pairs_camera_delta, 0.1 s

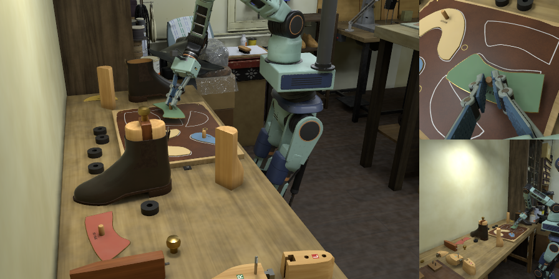R -148 -149 1687, -35 92 -19, -84 -23 49, 13. Base. Camera 658, 0 -91 -42

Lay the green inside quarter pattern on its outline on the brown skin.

position x=+0 y=+0 z=-1 rotation rx=+0.1 ry=+0.0 rz=+0.0 grip=-13 | base forward=+1 left=-7 turn_left=+0.0
